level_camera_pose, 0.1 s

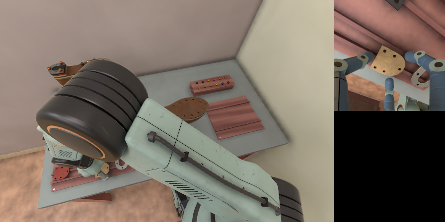R -282 719 132, 0 100 0, 96 0 27, 63, tips 0 -40 146, 34 20 147, -34 20 147. Base. Head -14 60. Camera 747, 0 86 50, 100 0 0
R430680283500600500596500527063t500500500i500500500m500500500 B500500500 E500500

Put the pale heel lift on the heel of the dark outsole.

R430680283500600500596500527057t500505500i496497500m504497500
